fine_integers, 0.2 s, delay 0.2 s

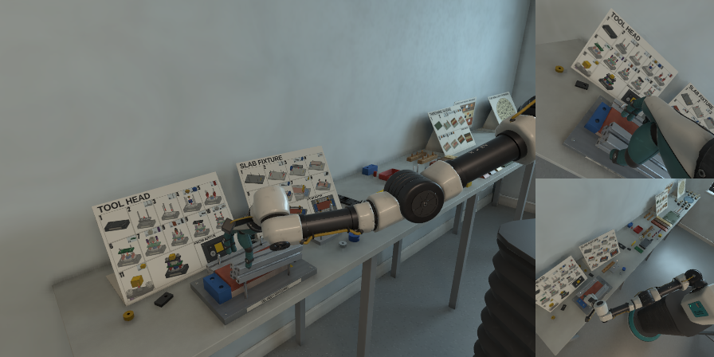R 693 -314 166, 5 -9 -99, 52 -85 10, 62, tips 15 8 124, 24 85 126, 6 85 125, -10 41 66, -21 39 60. Base. Camera 699 464 664, -11 -93 -35, -99 13 -4
69339,-31423,16606,29302,8211,438,6194,1502,810,12446,2352,8489,12553,620,8521,12548,-993,4052,6584,-2131,3878,5968,0,0,0

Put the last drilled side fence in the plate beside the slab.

68949,-31707,16592,29298,8208,437,6194,1509,862,12390,2349,8507,12553,615,8528,12544,-999,4051,6597,-2084,3880,5997,207,107,0
